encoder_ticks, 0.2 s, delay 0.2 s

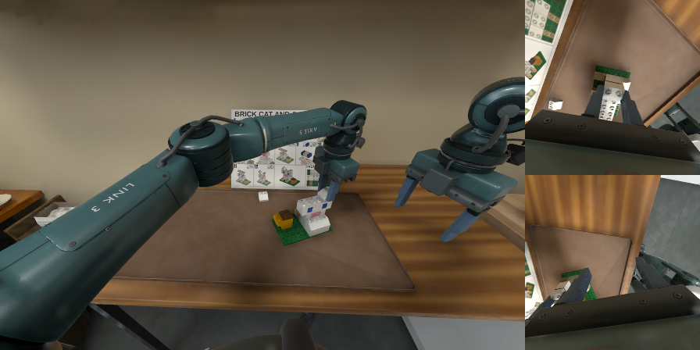R joints 117 60 -101 113 -73 97 -65, 400 -262 177, 0 -1 -100, -88 -47 0, 80. L joints 98 -12 -92 47 -82 93 -3, 516 -105 120, 0 0 -100, -88 -47 0, 31. Torso joints 411. Base. Camera 116 14 441, 81 13 -57, 16 -99 0
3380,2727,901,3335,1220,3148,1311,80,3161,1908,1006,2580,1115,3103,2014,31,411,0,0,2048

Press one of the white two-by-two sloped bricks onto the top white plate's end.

3379,2726,901,3333,1220,3148,1309,80,3151,1910,1001,2584,1111,3094,2014,0,410,0,0,2048
